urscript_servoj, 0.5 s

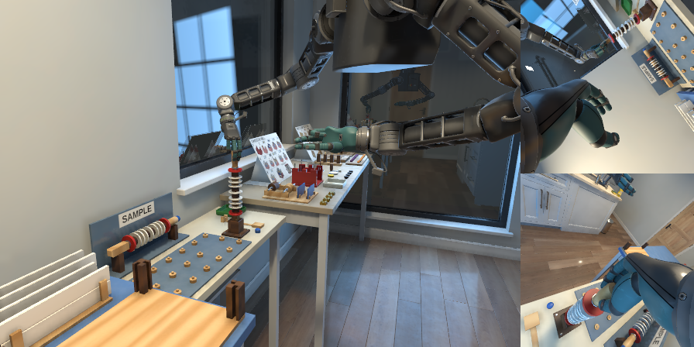R joints -8 66 -13 90 102 -77 -104, 350 -441 318, 0 -2 -100, -15 99 -1, 20, tips 14 30 124, 24 64 125, 6 65 125, -10 42 56. L joints -44 35 -57 125 -126 -45 21, 188 42 430, 97 23 -2, -23 97 -1, 45, tips 15 -17 124, 24 -77 126, 7 -77 125, -10 -40 66. Torso joints 675. Base. Camera 414 939 557, -12 -97 -22, -99 12 0
servoj([-0.1329, 1.1592, -0.2215, 1.5761, 1.7862, -1.3379, -1.8104]) # right
rq_move(202) # right
set_thumb([0.014, 0.030, 0.124]) # right
set_index([0.024, 0.064, 0.125]) # right
set_middle([0.006, 0.065, 0.125]) # right
set_ring([-0.010, 0.042, 0.056]) # right
servoj([-0.7624, 0.6043, -0.9998, 2.1756, -2.1978, -0.7860, 0.3725]) # left
rq_move(134) # left
set_thumb([0.015, -0.017, 0.124]) # left
set_index([0.024, -0.077, 0.126]) # left
set_middle([0.007, -0.077, 0.125]) # left
set_ring([-0.010, -0.040, 0.066]) # left
set_torso([0.675])
set_base([0.000, 0.000, 0.0000])

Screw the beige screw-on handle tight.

servoj([-0.6795, 1.2195, 0.1637, 1.7838, 1.8260, -0.7929, -1.2605]) # right
rq_move(241) # right
set_thumb([0.017, 0.047, 0.119]) # right
set_index([0.023, 0.055, 0.122]) # right
set_middle([0.006, 0.056, 0.122]) # right
set_ring([-0.010, 0.042, 0.057]) # right
servoj([-0.7632, 0.6040, -0.9996, 2.1764, -2.1976, -0.7861, 0.3715]) # left
rq_move(135) # left
